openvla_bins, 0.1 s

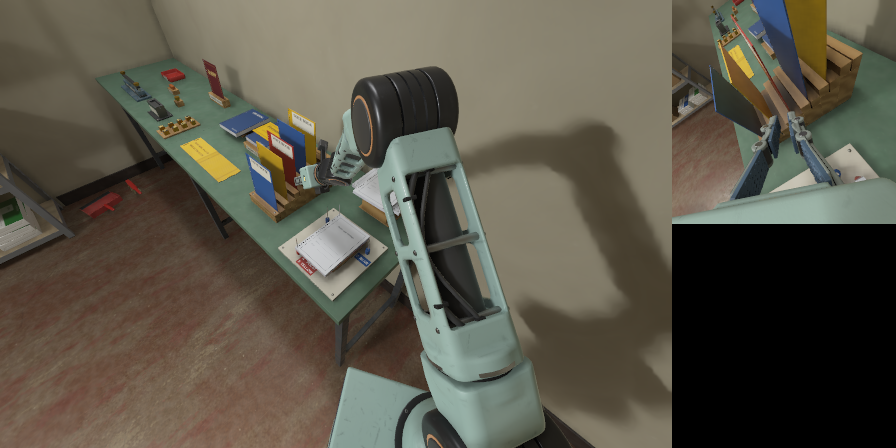R -114 -146 882, -45 -5 89, 87 -25 42, 16. Base. Head 16 50. Camera 758, 0 -64 -77

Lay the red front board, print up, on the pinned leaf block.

127 124 131 129 126 116 29 128 128 128 128 128
